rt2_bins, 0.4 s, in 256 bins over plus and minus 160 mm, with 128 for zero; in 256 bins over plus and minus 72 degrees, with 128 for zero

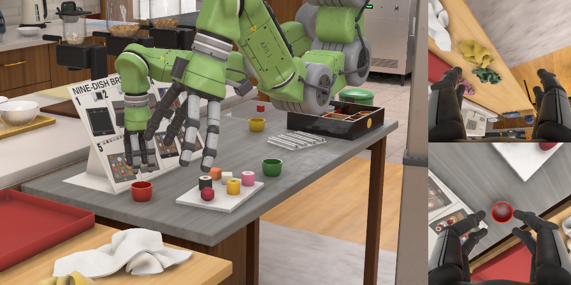R 571 82 92, -1 -1 -100, -59 80 0, 47, tips 19 -31 147, 18 31 147, -18 31 147, -18 -32 147. L 255 634 321, 27 26 -93, -69 72 0, 126, tips 18 74 147, 18 -74 147, -18 -74 147, -18 74 147. Base. Camera -135 1624 642, 30 -91 -28, -95 -31 0

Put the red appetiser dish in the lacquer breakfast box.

0 128 129 119 127 128 129 159 128 128 128 128 128 128 128 128 128 128 128 128 128 128 128 128 128 128 0 128 128 128 128 128 128 128 128 128 128 128 128 128 128 128
